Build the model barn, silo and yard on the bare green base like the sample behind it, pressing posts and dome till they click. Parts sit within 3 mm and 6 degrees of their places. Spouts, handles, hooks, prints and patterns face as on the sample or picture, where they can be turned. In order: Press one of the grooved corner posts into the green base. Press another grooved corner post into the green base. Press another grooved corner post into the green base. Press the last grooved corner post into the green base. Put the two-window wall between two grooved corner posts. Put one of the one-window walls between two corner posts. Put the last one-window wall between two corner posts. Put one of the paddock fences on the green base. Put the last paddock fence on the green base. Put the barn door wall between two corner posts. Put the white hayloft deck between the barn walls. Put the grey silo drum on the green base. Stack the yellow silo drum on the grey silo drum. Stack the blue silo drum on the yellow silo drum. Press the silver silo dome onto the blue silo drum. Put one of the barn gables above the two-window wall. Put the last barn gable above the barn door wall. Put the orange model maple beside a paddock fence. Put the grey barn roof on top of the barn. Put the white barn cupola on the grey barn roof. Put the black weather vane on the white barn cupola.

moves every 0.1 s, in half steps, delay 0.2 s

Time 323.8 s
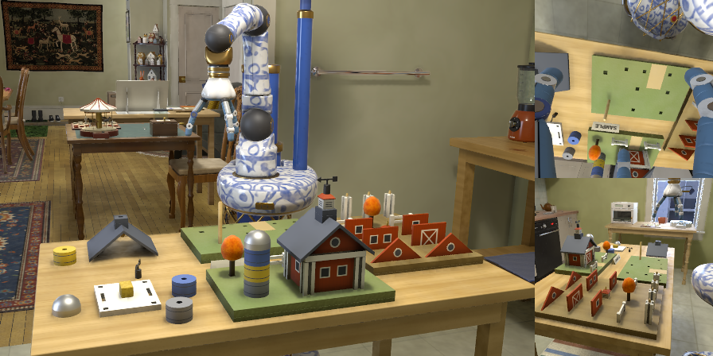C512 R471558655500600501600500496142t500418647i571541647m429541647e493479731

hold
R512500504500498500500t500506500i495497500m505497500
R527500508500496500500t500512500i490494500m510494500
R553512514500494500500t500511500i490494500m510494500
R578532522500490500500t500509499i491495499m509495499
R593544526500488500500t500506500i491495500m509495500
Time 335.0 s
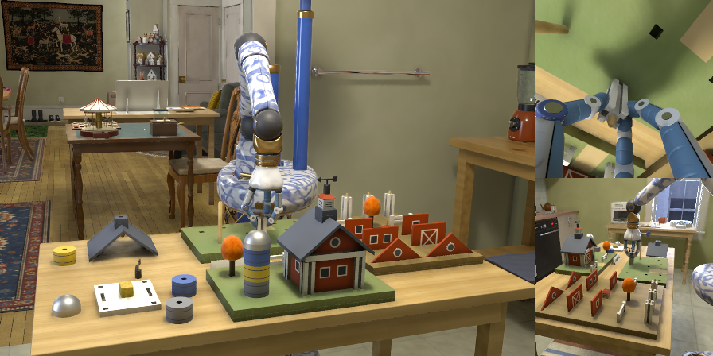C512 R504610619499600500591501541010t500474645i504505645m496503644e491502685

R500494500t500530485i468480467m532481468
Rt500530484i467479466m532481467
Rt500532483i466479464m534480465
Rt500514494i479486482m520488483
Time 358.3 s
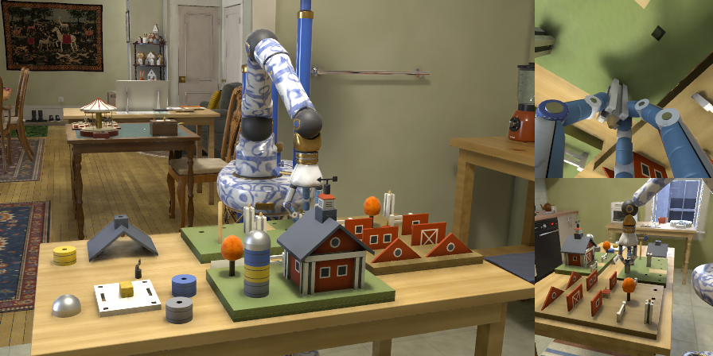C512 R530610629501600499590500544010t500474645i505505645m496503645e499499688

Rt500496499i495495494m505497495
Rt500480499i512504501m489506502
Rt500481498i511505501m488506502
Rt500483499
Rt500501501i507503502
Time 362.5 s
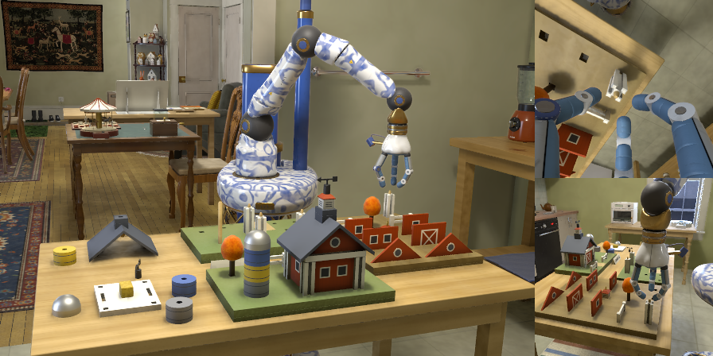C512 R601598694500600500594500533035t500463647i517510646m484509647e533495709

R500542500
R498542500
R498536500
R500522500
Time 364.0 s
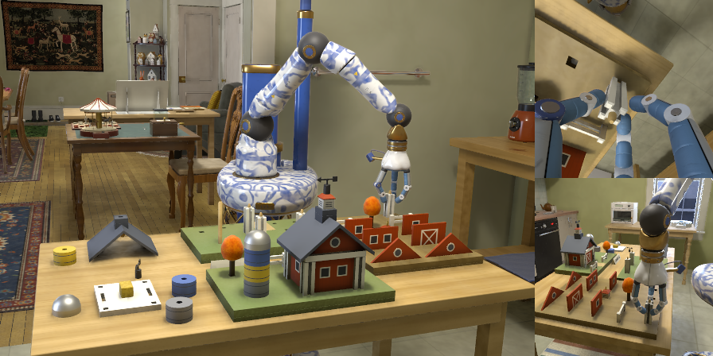C512 R602610694500600500594500533024t500468647i513508647m488507647e538500706

Ri497499500
Rt500514495i485491490m517489489
R500502500t500528487i472484476m531482474
Rt500536480i467480465m536478462
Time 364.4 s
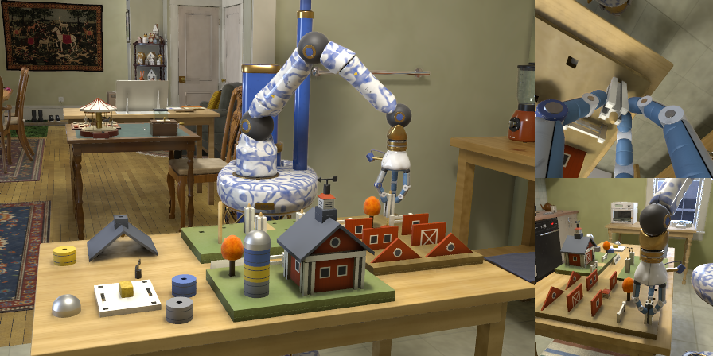C512 R602610694500600500594500533019t500470647i510506647m491506648e538500706

Ri467480465m533478464
Ri468481466m534479463
Rt500528486i472483474m529481471
R500498500t500524489i477485480m525483477
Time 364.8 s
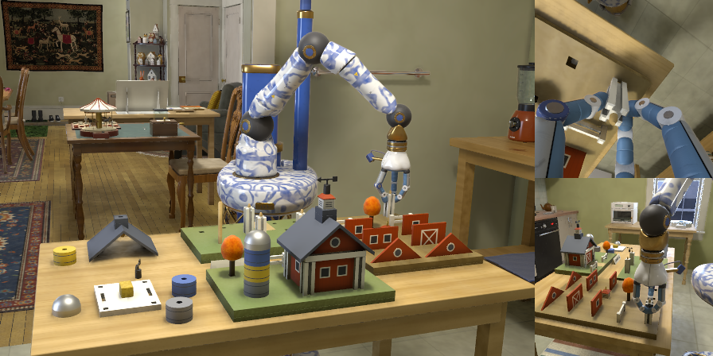C512 R602611693500600500594500533010t500473646i505504644m496504645e538500706

R500496500
R500490500
R500476500
R494464499
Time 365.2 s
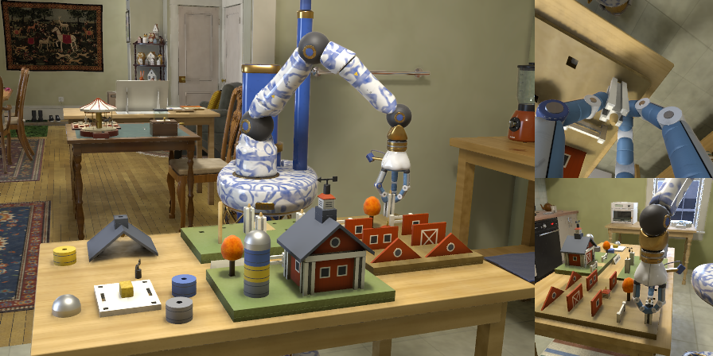C512 R602611693500600500594500533011t500473646i506504644m496505645e538500706

R470466485
R442472467
R420484454500502500500
R411492448
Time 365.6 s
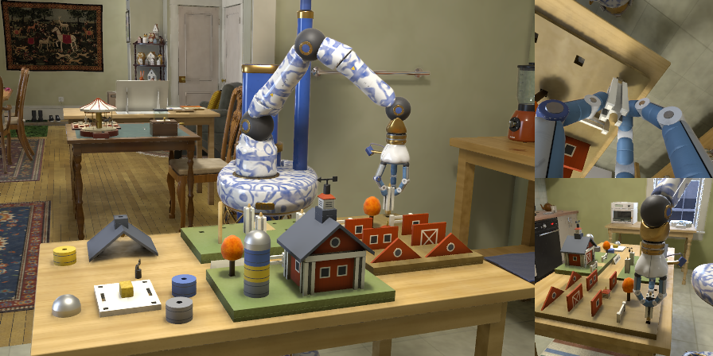C512 R600605693500600500594500533011t500473646i506504644m496505645e534496707

R407496448502502500500
R407496448
R405498448
R407498448500502502500
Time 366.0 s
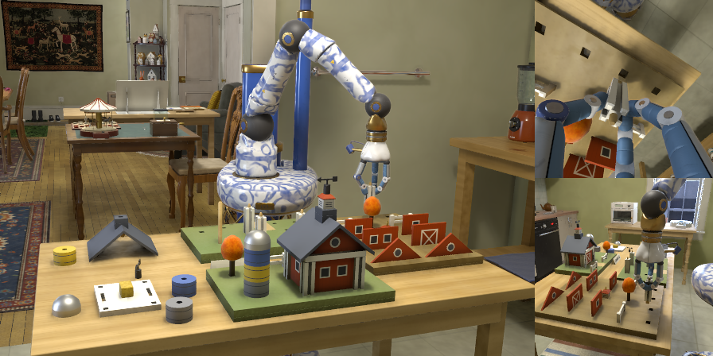C512 R582602683501600500595499532011t500473646i506504644m496505645e522491708

R407496448
R407496448500502500500t500526488i475484478m527482475
R405496448t500524489i476485480m525483478
R405498448
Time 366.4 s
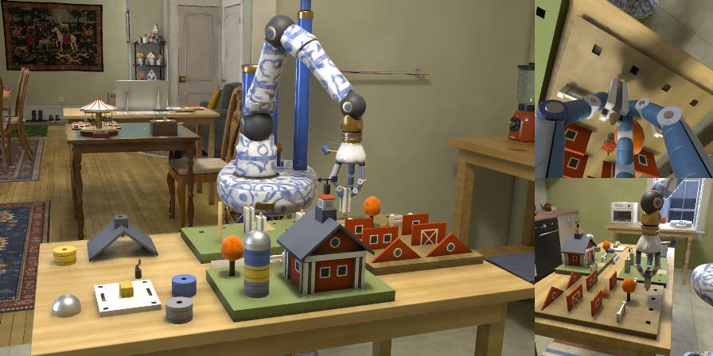C512 R562602672501600501595499531011t500473646i506504644m496505645e512487708

R407498448
R407498448500502502500t500526488i475484477m527482475
R409496448t500529485i472483473m530481470
R414498451500502500500t500524489i476485480m525483478
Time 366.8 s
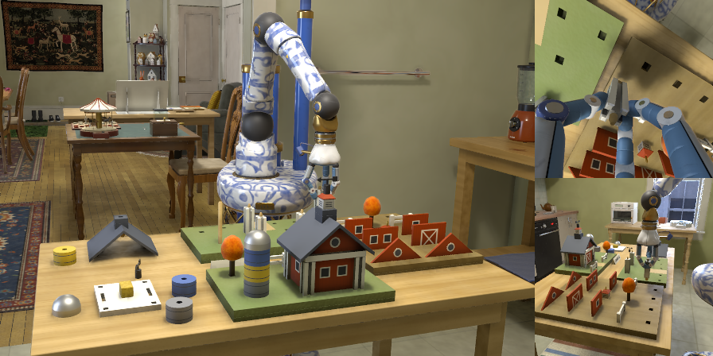C512 R543602661501600501595498530011t500473646i506504644m496505645e503486708

R433508464t500527487i473484476m528481473
R455516477t500524489i476485479m525483477e494506487
R479512489
hold
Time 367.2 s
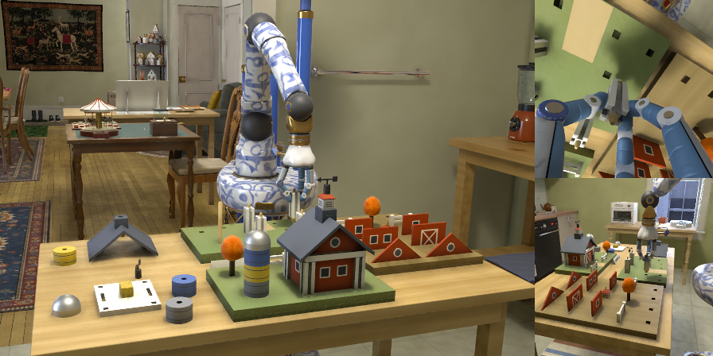C512 R526602652502600502596498529011t500473646i506504644m496505645e497487706

hold
R500498500
R500500500
R498510500500500502500
R498520500497502504500
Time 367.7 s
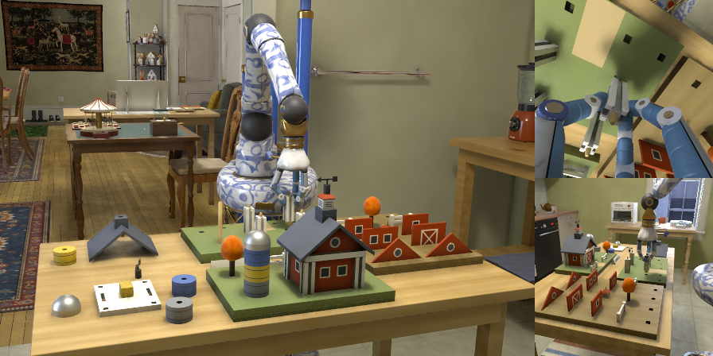C512 R523603650502600501596498529011t500473646i506504644m496505645e497487705

R500522500
R500520500
R500520500
R500518500
